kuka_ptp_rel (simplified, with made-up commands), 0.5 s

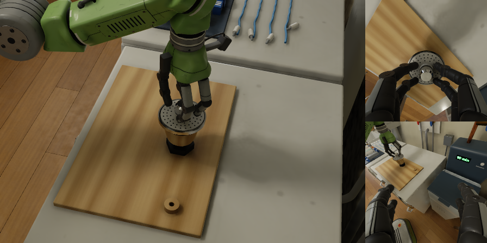R joints 4 6 53 77 95 -129 102, 590 -51 267, 36 70 -61, 85 -52 -10, 126, tips 18 -74 147, 18 74 147, -18 74 147, -18 -74 147. L joints 26 43 16 57 68 -157 -166, 593 444 127, 0 0 -100, 88 -48 0, 30, tips 19 23 146, 18 -23 146, -18 -24 146, -18 23 146. Torso joints 720. Base. Camera 944 -181 807, -34 61 -71, 85 53 5

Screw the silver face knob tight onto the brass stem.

R: PTP_REL {A1 0.02, A2 -1.35, A3 1.28, A4 -1.12, A5 -1.01, A6 1.30, A7 -1.74}
L: PTP_REL {A1 0.03, A2 -4.15, A3 11.51, A4 -5.23, A5 7.31, A6 -7.90, A7 7.28}
L: GRIP(50.1)
L: SET_thumb({thumb_x 0.0, thumb_y 10.0, thumb_z 0.0})
L: SET_index({index_x 0.0, index_y -10.3, index_z 0.1})
L: SET_middle({middle_x 0.0, middle_y -9.9, middle_z 0.3})
L: SET_ring({ring_x 0.0, ring_y 10.1, ring_z -0.2})
SET_torso({t1 5.5})
